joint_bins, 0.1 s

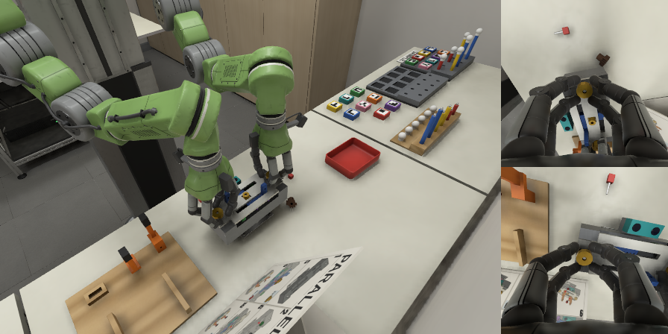R joints -21 10 31 70 123 144 41, 517 -34 97, 0 0 -100, -21 98 0, 12, tips 19 -14 147, 18 14 146, -18 14 146, -18 -14 147. L joints -9 1 40 71 123 145 -61, 516 128 98, 0 -1 -100, 98 -22 1, 12, tips 18 14 146, 18 -14 146, -18 -14 147, -18 14 146. Torso joints 756. Base. Camera 857 -203 582, -56 45 -69, 66 75 -6

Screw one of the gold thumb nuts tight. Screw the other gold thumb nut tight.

128 128 128 128 128 128 128 20 128 130 128 128 127 128 128 126 128 128 130 129 128 128 128 128 128 128 128 19 128 126 128 128 130 128 128 130 128 128 126 128 128 128 128 128
